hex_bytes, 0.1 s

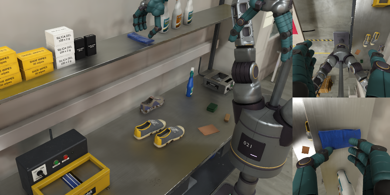R 26 613 1806, -22 95 20, -70 -30 65, 57, tips 0 -47 233, 37 39 235, 0 39 235, -37 39 235. L 477 415 1114, 0 100 0, -73 0 68, 202, tips 0 120 232, 37 -117 234, 0 -117 234, -37 -117 234. Camera 1373, 2 53 85, 100 -5 0

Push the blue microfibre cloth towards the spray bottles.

86481678989B7F07FABA78008327F48008008008008008008008008007FB7F97FF800800800000800800800800800800800800800800800800
